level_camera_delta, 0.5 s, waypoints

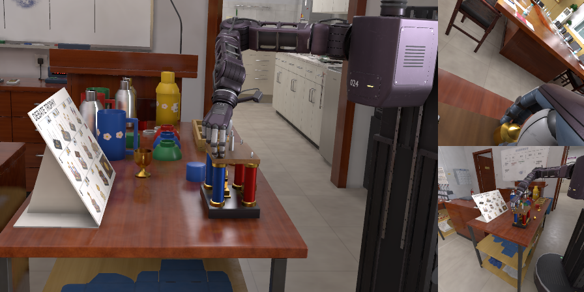R 20 317 1259, 0 100 1, -29 0 -96, 17, tips 8 24 104, 20 53 105, 5 54 106, -8 33 52, -17 33 47. Base. Camera 1245, 1 23 97, 100 -5 0

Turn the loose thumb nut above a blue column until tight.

R499500499499578500484t509529488i497487495m499485493r499501496l500501497 B500500500
